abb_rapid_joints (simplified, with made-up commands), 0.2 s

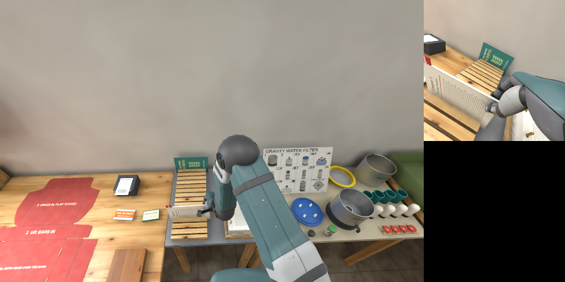R joints -33 60 121 -41 28, 448 283 146, -6 30 -95, 98 18 0, 1, tips 16 38 125, 21 54 125, 4 54 126. Torso joints 872. Base. Camera 22 186 1028, 71 11 -70, 15 -99 0
MoveAbsJ [-32.5,59.7,121.0,-41.2,28.0], v10, fine, tool0;
g_MoveTo 0.8;
Set_thumb [15.5,38.0,124.9];
Set_index [20.6,53.6,125.3];
Set_middle [4.3,54.0,125.6];
Set_torso [872.5];
Set_base [0.0,0.0,0.0];

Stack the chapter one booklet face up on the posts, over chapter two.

MoveAbsJ [-32.5,51.8,125.2,-37.5,28.0], v300, fine, tool0;
g_MoveTo 0.0;
Set_thumb [16.1,50.0,120.6];
Set_index [20.6,48.5,123.1];
Set_middle [4.5,50.4,123.8];
